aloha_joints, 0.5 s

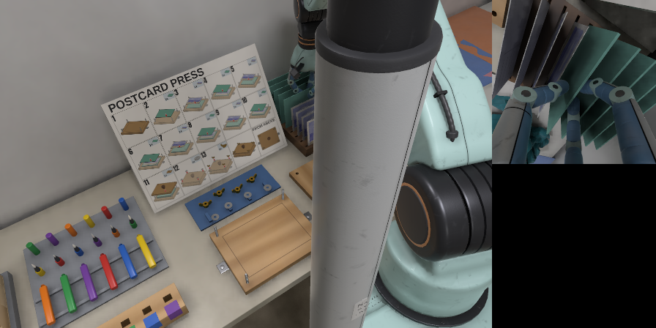R joints 15 50 79 2 47 -22, 577 -152 897, 0 0 -100, 99 11 0, 16, tips 0 -16 147, 14 7 146, -14 7 146. Torso joints 319. Base. Camera -150 318 1559, 63 -22 -75, -42 -90 -8
[0.256, 0.873, 1.377, 0.030, 0.820, -0.383, 0.11, 0.000, -0.016, 0.147, 0.014, 0.007, 0.146, -0.014, 0.007, 0.146, 0.319, 0.000, 0.000, 0.000]

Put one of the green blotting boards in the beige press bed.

[0.255, 0.876, 1.371, 0.029, 0.823, -0.380, 0.03, 0.000, -0.009, 0.147, 0.008, 0.004, 0.147, -0.008, 0.005, 0.147, 0.319, 0.000, 0.000, 0.000]
